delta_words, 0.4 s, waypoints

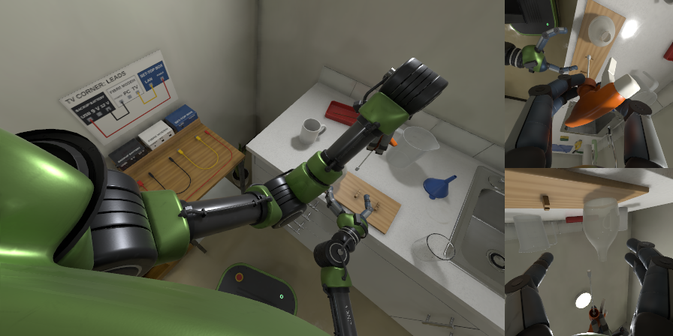R 331 668 298, 20 20 96, -98 0 20, 108, tips 0 -63 145, 12 62 147, -12 62 147. L 344 460 364, 15 99 -5, 45 -3 89, 17, tips 0 17 144, 12 -14 145, -12 -20 146. Base. Camera 773, 0 85 52, 100 0 0

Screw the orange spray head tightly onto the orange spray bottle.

R left 18 up 11 away 27 tipnear 12 cw 1 tipleft 3 open 1t500499499i500500499m500500500 L left 21 up 12 away 52 tipnear 1 close 15t500476489i500515494m500528487 B500500500
